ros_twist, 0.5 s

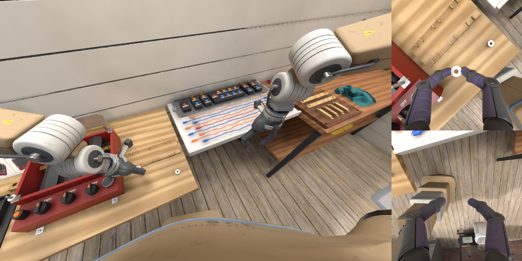R 328 -272 1049, -1 1 -100, -1 -100 -1, 45, tips 0 -31 146, 0 30 146. L 337 181 963, 30 -17 -94, -49 -87 0, 15, tips 0 15 145, 0 -16 146. Base. Camera 93 -12 1455, 63 -10 -77, -15 -99 0

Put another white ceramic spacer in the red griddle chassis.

right_twist: {linear: {x: 0.000, y: 0.001, z: 0.000}, angular: {x: 0.00, y: 0.00, z: 0.00}}
right_gripper: {position: 0.045}
right_thumb: {thumb_x: 0.000, thumb_y: 0.000, thumb_z: 0.000}
right_index: {index_x: 0.000, index_y: 0.000, index_z: 0.000}
left_twist: {linear: {x: 0.061, y: 0.197, z: 0.081}, angular: {x: 0.00, y: 0.01, z: 0.36}}
left_gripper: {position: 0.001}
left_thumb: {thumb_x: 0.000, thumb_y: 0.017, thumb_z: 0.008}
left_index: {index_x: 0.000, index_y: -0.025, index_z: 0.014}
cmd_vel: {linear: {x: 0.000, y: 0.000}, angular: {z: 0.000}}
